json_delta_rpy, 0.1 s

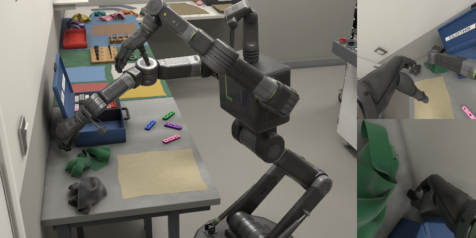R 752 -207 894, 9 -49 -87, 98 19 0, 9, tips 15 30 124, 16 62 125, 6 45 63, -10 42 56, -22 42 51. L 499 -74 1228, 0 0 -100, -100 0 0, 96, tips 15 12 123, 21 -106 124, 4 -106 125, -13 -107 122, -28 -104 102. Base. Camera 1084 1467 1808, -40 -80 -44, -89 45 -1

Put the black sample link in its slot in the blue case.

{"right": {"position": {"x": -0.6, "y": 3.3, "z": 3.6}, "grip": 0.00}}
